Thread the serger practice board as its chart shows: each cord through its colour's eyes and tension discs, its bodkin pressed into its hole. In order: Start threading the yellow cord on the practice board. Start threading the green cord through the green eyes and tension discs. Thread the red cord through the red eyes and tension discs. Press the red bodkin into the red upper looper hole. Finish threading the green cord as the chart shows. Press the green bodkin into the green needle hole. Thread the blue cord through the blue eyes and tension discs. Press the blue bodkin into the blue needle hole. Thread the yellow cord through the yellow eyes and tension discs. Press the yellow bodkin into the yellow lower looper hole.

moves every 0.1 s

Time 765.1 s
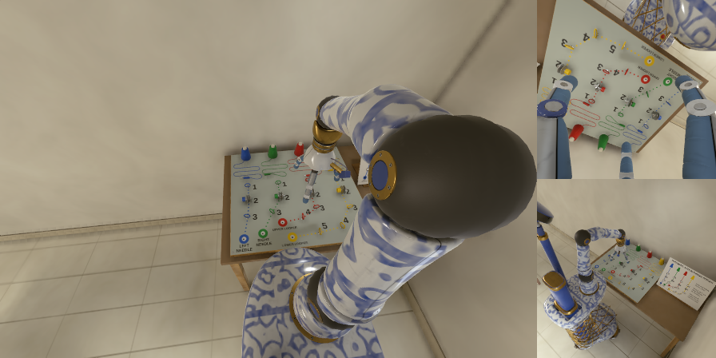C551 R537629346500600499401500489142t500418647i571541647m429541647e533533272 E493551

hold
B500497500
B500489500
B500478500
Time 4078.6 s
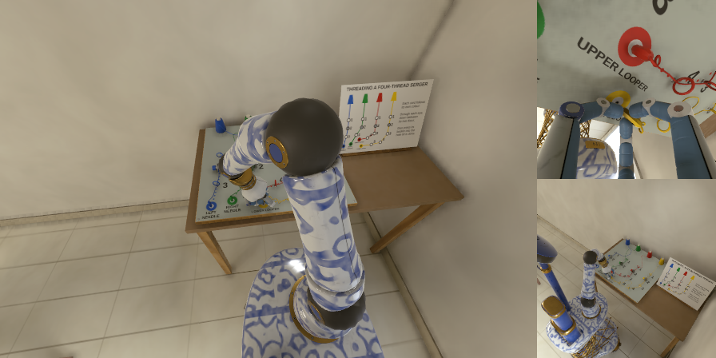C551 R498659346537592511588461527011t500487632i511506632m488506632e510543296 E494551

R502501501
R501502500
R500502500
hold
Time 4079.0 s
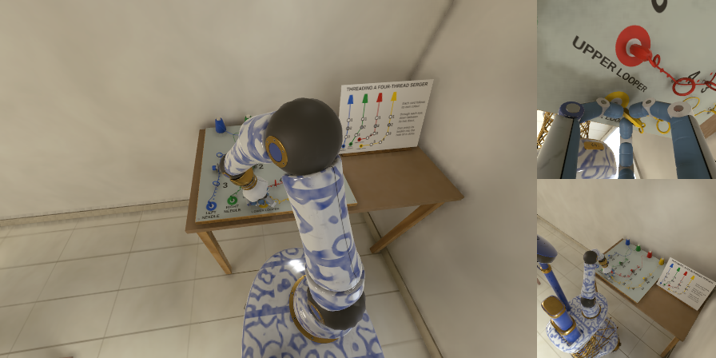C551 R499660347537592511588461527011t500487632i511506632m488506632e510543297 E494551

R500501500
hold
hold
hold
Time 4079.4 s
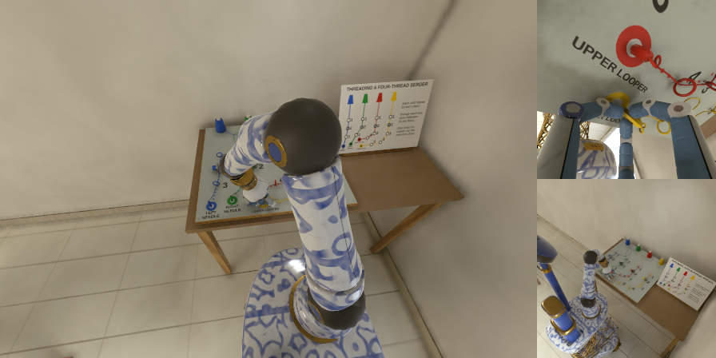C551 R499660347537592511588461527011t500487632i511506632m488506632e510543297 E494551

hold
R498499500499500502500
R496499499499500504500
R496499499499500505500
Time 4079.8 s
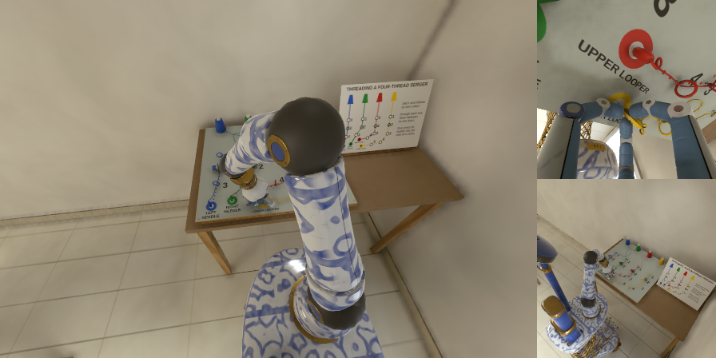C551 R497660346534594510590465527011t500487632i511506632m488506632e511542297 E494551

R496500499498500505500
R496500499498500505500
hold
hold
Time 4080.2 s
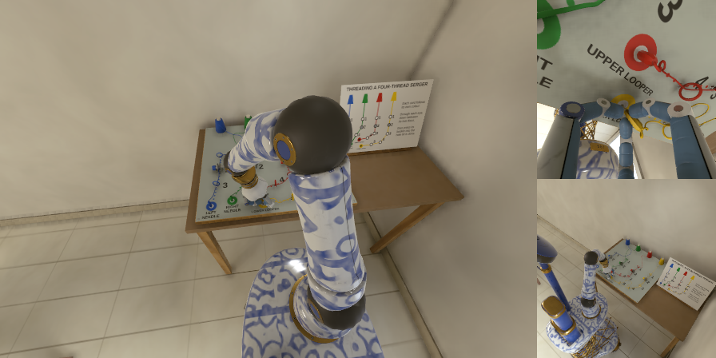C551 R496660346529595509591470528011t500487632i511506632m488506632e513542296 E494551

R500500500
hold
hold
R500500499500500501500
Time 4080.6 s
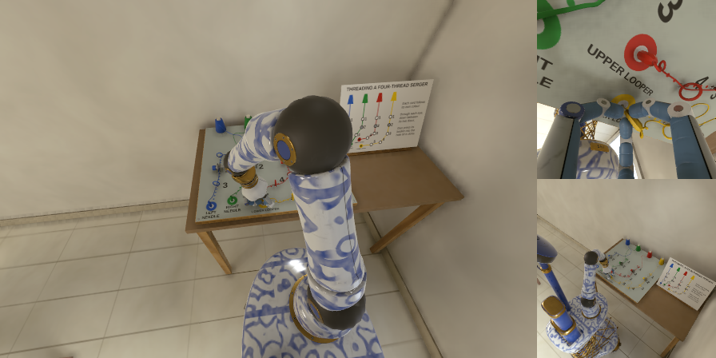C551 R496660346528595509591470528011t500487632i511506632m488506632e513542296 E494551

R499500499499500502500
R497500499499499504500
R496500499499500505500
R496499499498500505500
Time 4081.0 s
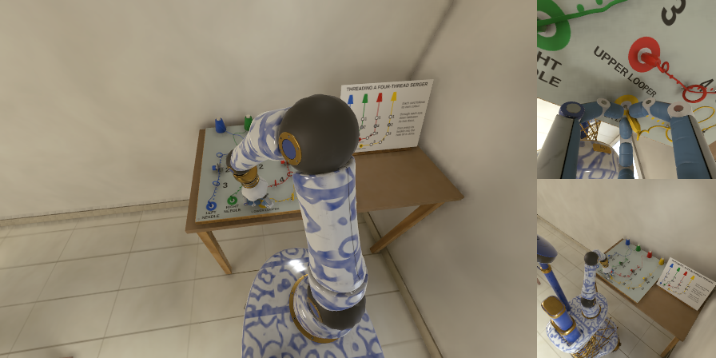C551 R495660345523597507593476529011t500487632i511506633m487506633e514541296 E494551

R496500499498500504500
R498502499
R499502500500500501500
R500501500
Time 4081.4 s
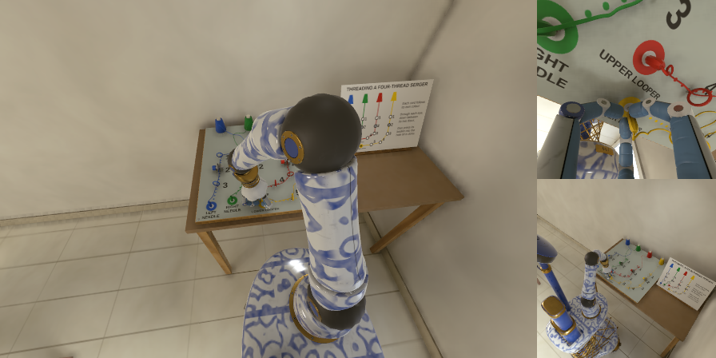C551 R494661345520598506593479529011t500487632i512506633m487506633e515541296 E494551

hold
hold
hold
hold
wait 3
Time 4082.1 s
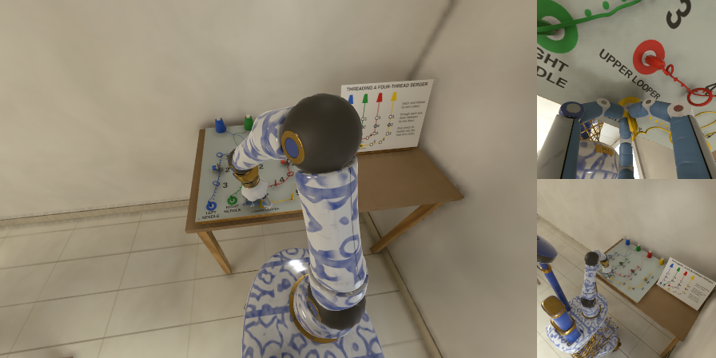C551 R494661345520598506593479529011t500487632i512506632m487506633e515541296 E494551

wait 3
Ri498500499
Rt500497500i501502499m500501499
Rt500493501i505504500m496503500
Rt500492501i507505500m494505500
Rt500494501i507504501
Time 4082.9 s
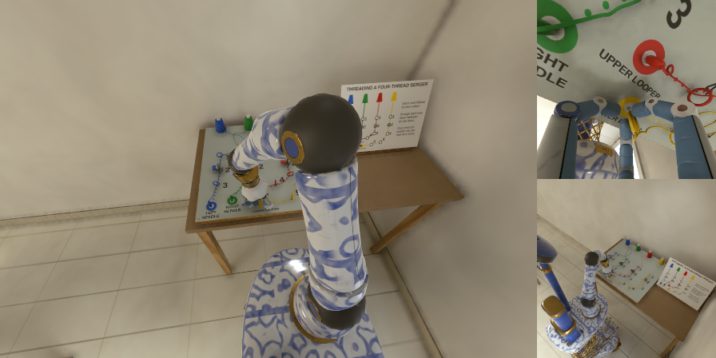C551 R494661345520598506593479529020t500481632i515509632m484509632e515541296 E494551

hold
Ri502501500
hold
R500500500500500501500
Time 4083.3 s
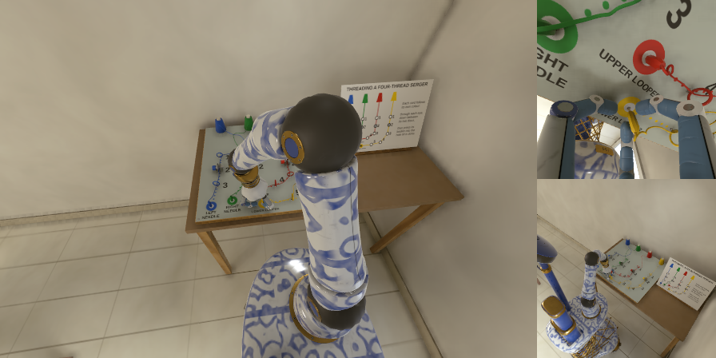C551 R494661345520598506593479529028t500478633i519511632m481511633e515541296 E494551

R502498501498500504500
R504496501497500507500
R504496501497500509500
R503496501498500509500
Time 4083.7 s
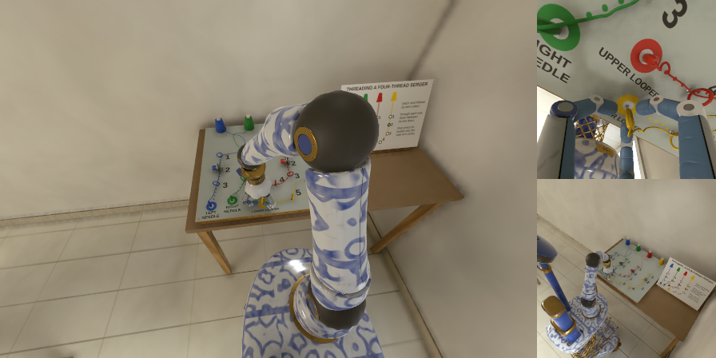C551 R495660345509600502595491530028t500478633i519511632m481511633e519540296 E494551

R504496501497500509500
R503496501497500508500
R502497501499500505500
hold
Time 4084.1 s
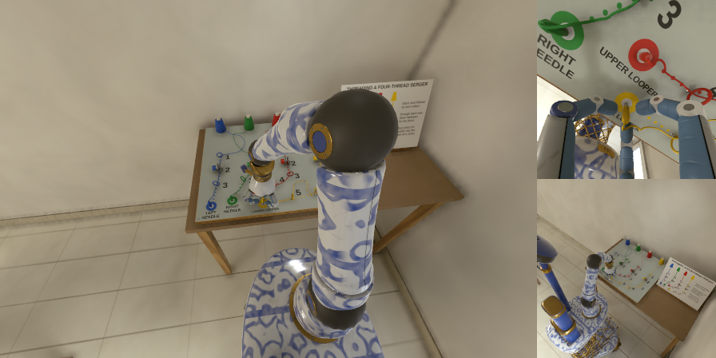C551 R495658345500600500595500530028t500478633i519511632m481511633e524539295 E494551

hold
hold
Rt500505500i497498500m503498500
Rt500506500i496498500m504497500
Ri496498500m504497500
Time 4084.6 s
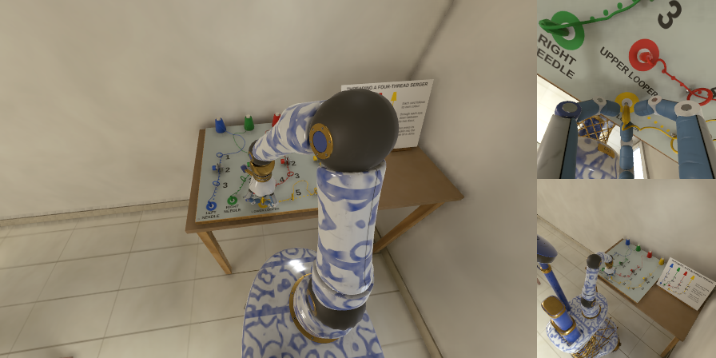C551 R495658345500600500595500530021t500483633i517510632m484509633e524539295 E494551

Rt500504500i496498500m504497500
Rt500504500i496498500m504498500
Rt500504500i496498500m504498500
Rt500504500i496497500m505498500
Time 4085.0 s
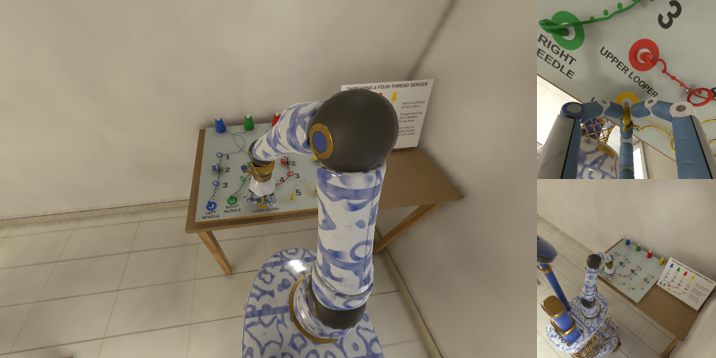C551 R495658345500600500595500530011t500487633i512507633m488507633e524539295 E494551

Rt500505500i496497500m504498500
Rt500505500i496497500m505497500
Rt500502498i497498497m503498497
Rt500505495i492496493m508495493
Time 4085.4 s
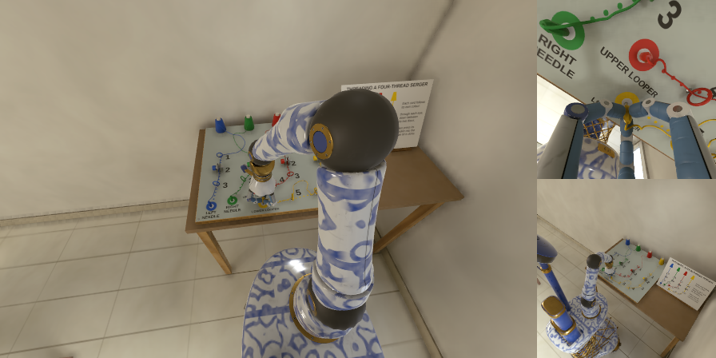C551 R495658345500600500595500530007t500489634i511506633m490506633e524539294 E494551

Rt500508492i488493489m512493489
hold
R500500500i489494492
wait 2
R499500500
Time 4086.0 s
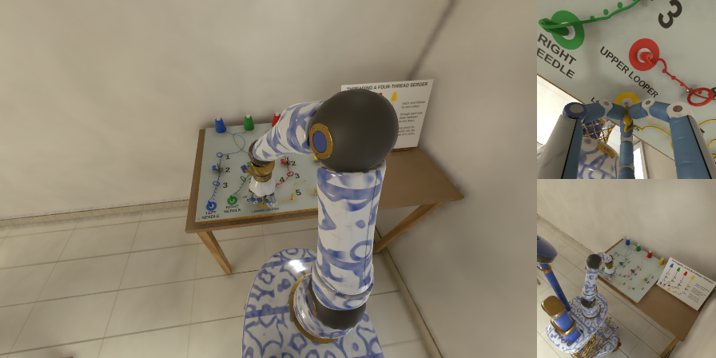C551 R495658345500600500595500530006t500490632i510506631m490506632e524539295 E494551

hold
R499502500
R499504500
R500505500
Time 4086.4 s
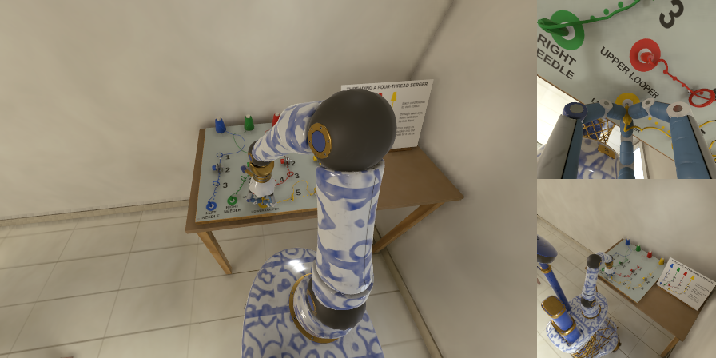C551 R495659345500600500595500530006t500490632i510506631m491506632e523539295 E494551

R500505500
R500505500
R499506500
R499507500
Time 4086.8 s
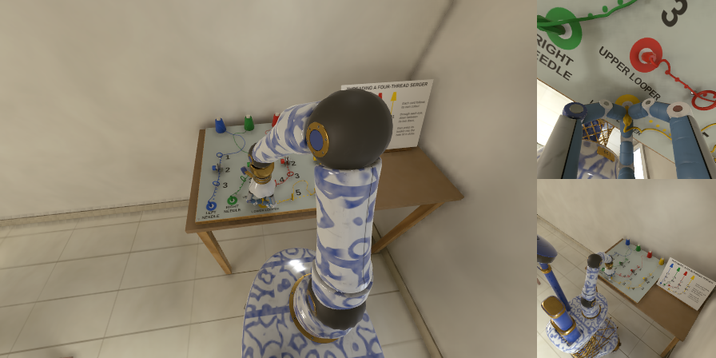C551 R495661345500600500595500530006t500490631i510506631m490506631e523540296 E494551

R500507500
hold
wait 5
R500501500
R500499500
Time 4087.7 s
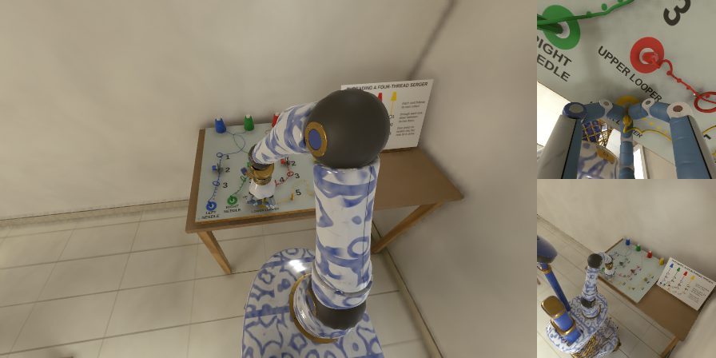C551 R495662345500600500595500530006t500490631i510506631m490506631e523540297 E494551

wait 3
R500499500
hold
R500498500
hold
R500497500
hold
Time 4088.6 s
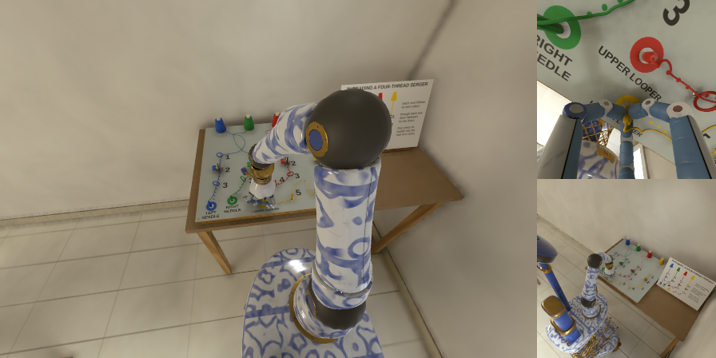C551 R495661345500600500595500530006t500490632i510506632m490506632e523540296 E494551

R499497501t500508495i488493492m512493491
R499496500
R500496500
Rt500509494i488493491m513493490
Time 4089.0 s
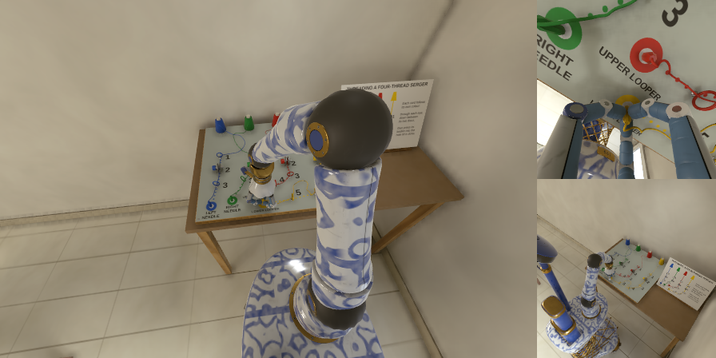C551 R495661345500600500595500530006t500490632i510506632m490505632e523540296 E494551

R500497500
hold
R500497500
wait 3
R500500500
R500501500
R500501500
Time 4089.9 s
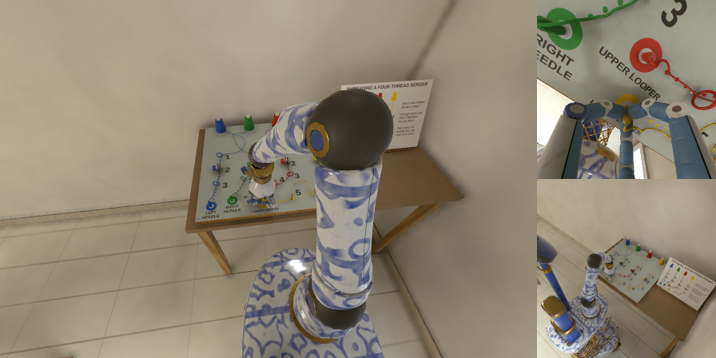C551 R495660345500600500595500530006t500490633i510506632m490506632e523540296 E494551

R499503500
R499504500
R500504500
R500505500
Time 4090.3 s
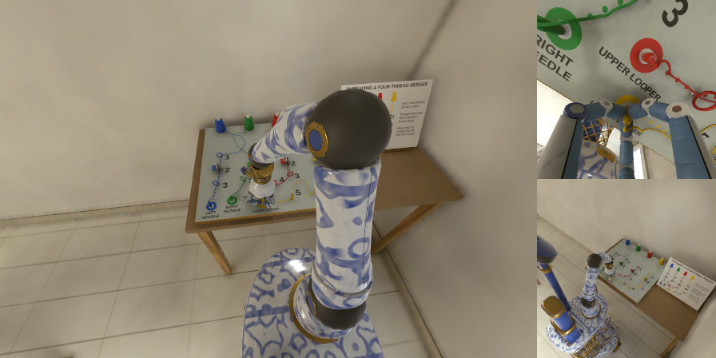C551 R495661345500600500595500530006t500490632i510506632m490506632e523540296 E494551

R500505500
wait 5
R499505500
R499506500
hold
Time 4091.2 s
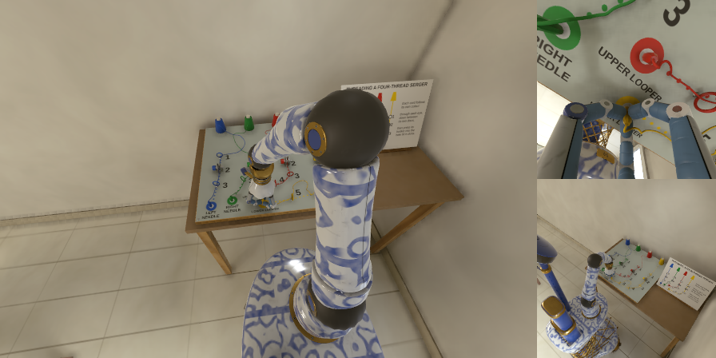C551 R495662345500600500595500530006t500491632i510506632m490506632e523540297 E494551

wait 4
R500502500
R500499500
hold
hold
hold
R500499500
hold
R500498500
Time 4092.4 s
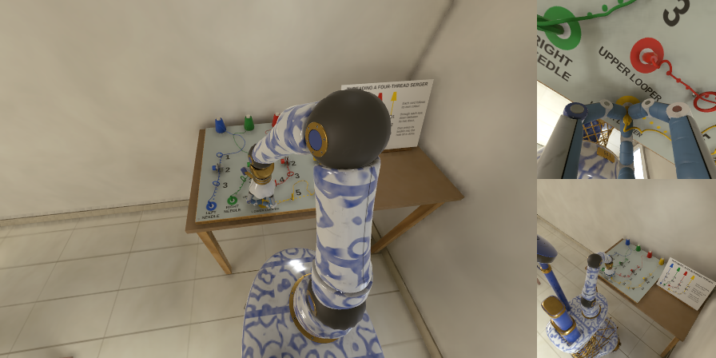C551 R495661345500600500595500530006t500490632i510506632m490506632e523540296 E494551

hold
R500497500
hold
R499497500
R499497500
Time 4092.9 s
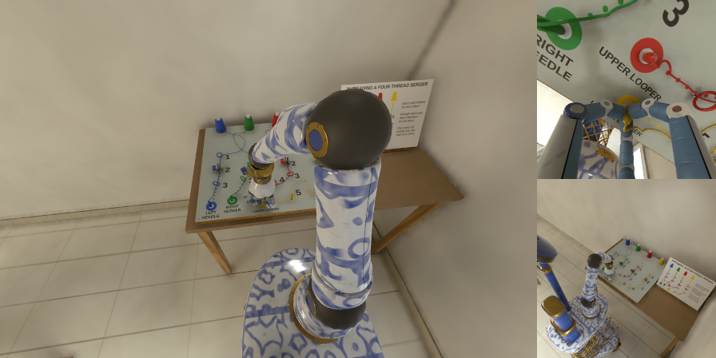C551 R495661345500600500595500530006t500490633i510506632m490506633e523540296 E494551

R500497500
R500496500
hold
R500497500
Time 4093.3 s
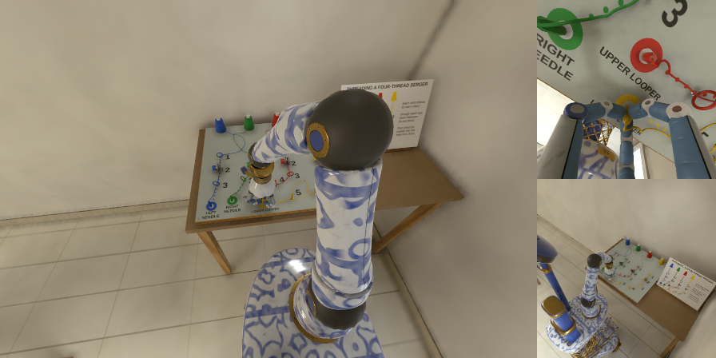C551 R495660345500600500595500530006t500490633i510506632m490506633e523539296 E494551

hold
hold
R500495500
R499493500
hold
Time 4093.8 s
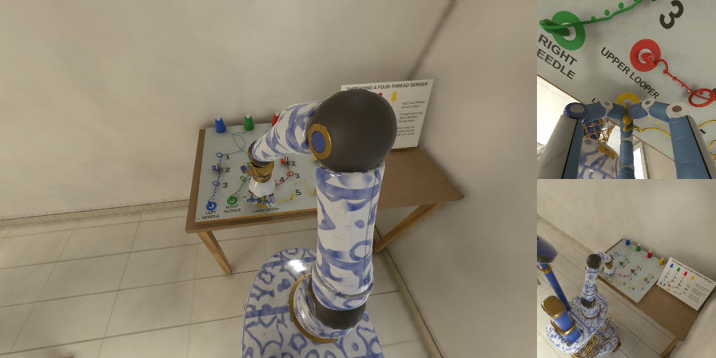C551 R495658345500600500595500530006t500490633i510506632m490506632e523539295 E494551

hold
R500500500
hold
hold
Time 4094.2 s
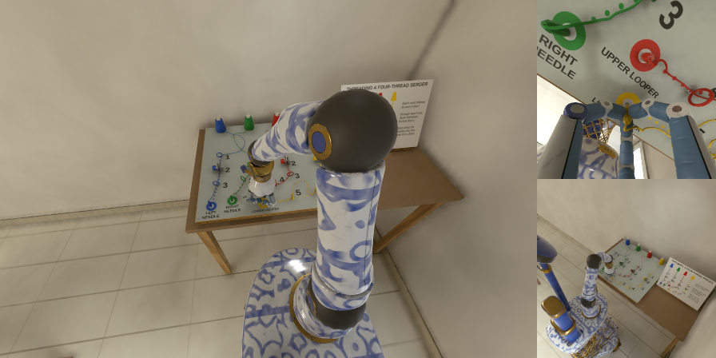C551 R495658345500600500595500530006t500490633i510506632m490506632e523539294 E494551

R500502500
R500504500
R500506500
R499506500
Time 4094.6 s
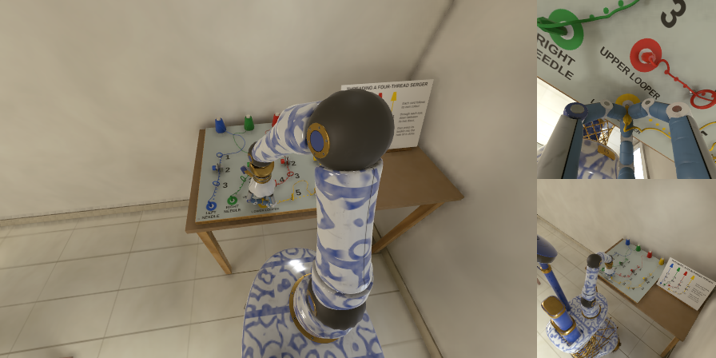C551 R495660345500600500595500530006t500491632i510506632m490506632e523539295 E494551

R499506500
R500507500
R500507500
R500507500
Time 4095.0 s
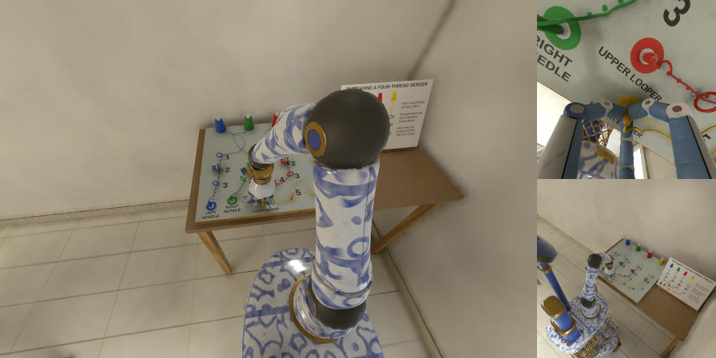C551 R495661345500600500595500530006t500491632i510506632m490506632e523540297 E494551

hold
hold
R500505500
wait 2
R500502500
R500499500
hold
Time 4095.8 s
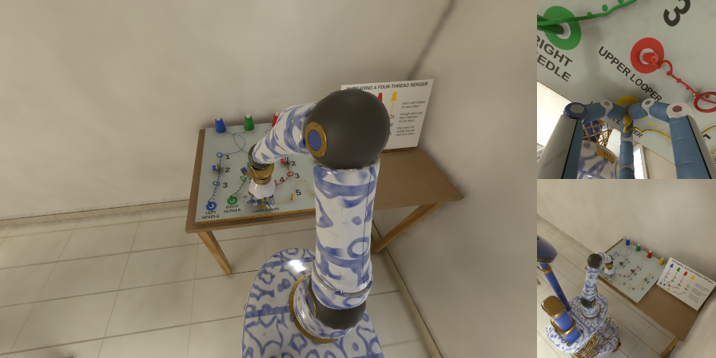C551 R495661345500600500595500530006t500491632i510506632m490506632e523540296 E494551

R500499500
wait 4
R500498500
hold
R499497500
hold
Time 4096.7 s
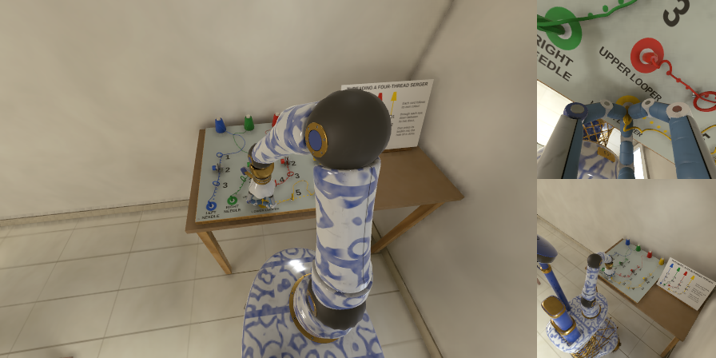C551 R495661345500600500595500530006t500491633i510506632m490506633e523540296 E494551

R500497500
R500497500
R500496500
hold
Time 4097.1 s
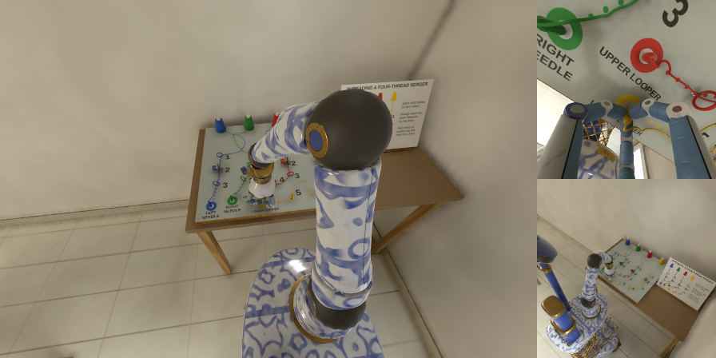C551 R495660345500600500595500530006t500491633i510506632m490506633e523539296 E494551

R500497500
R500497500
hold
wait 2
R499495500
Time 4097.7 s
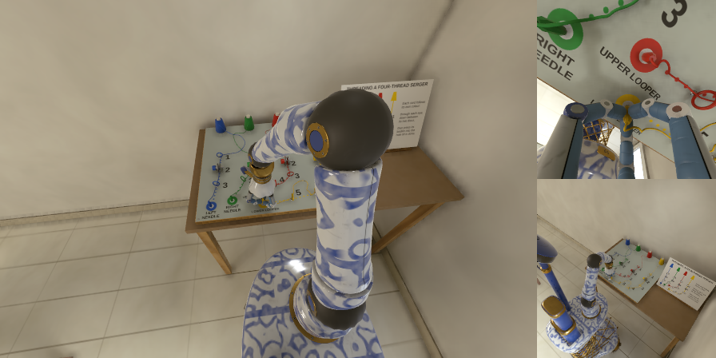C551 R495660345500600500595500530006t500491633i510506632m490506633e523539295 E494551

R499493500
hold
hold
R500500500
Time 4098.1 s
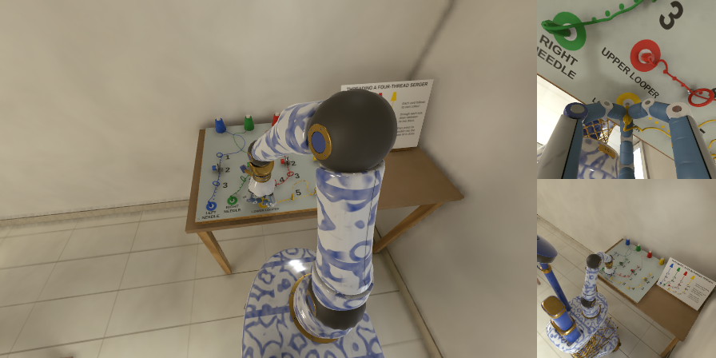C551 R495658345500600500595500530006t500491633i510506632m490506632e523539294 E494551

hold
hold
R500502500
R500504500
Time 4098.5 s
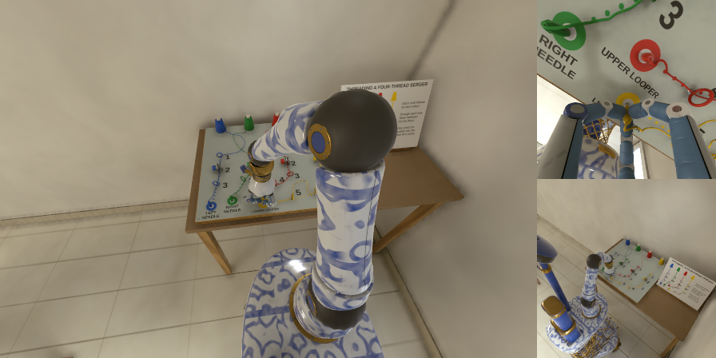C551 R495659345500600500595500530006t500491633i510506632m490506632e523539295 E494551

R500505500
R500506500
R499506500
R499507500
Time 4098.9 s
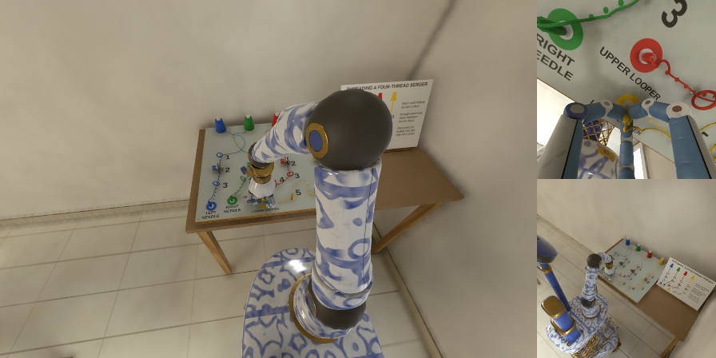C551 R495660345500600500595500530006t500491632i510506632m490506632e523540296 E494551

R500507500
R500507500
hold
R500505500
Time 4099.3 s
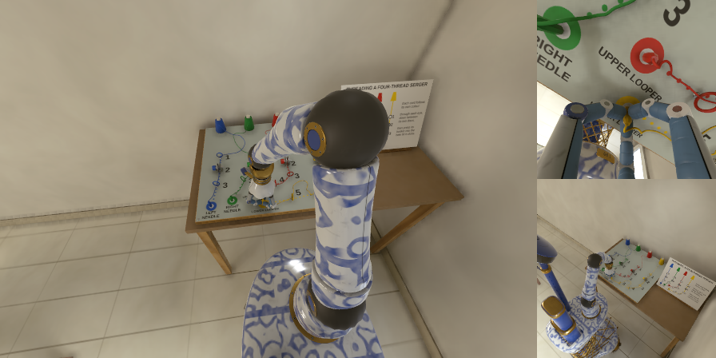C551 R495662345500600500595500530006t500491632i510506632m490506632e522540297 E494551

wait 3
R499502500
R499499500
hold
R500499500
hold
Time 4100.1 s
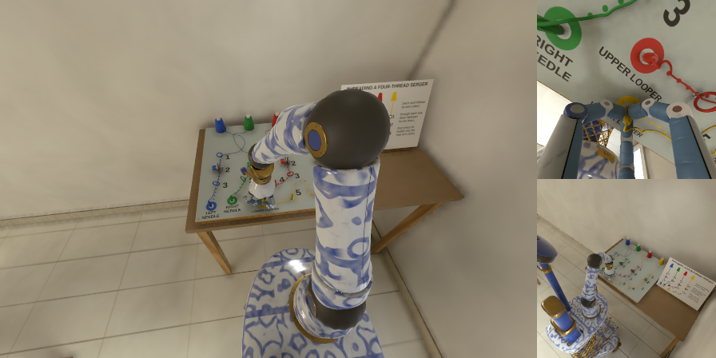C551 R495661345500600500595500530006t500491632i510506632m490506632e523540296 E494551

R500499500500500499500
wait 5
R500498500
R500497500
hold
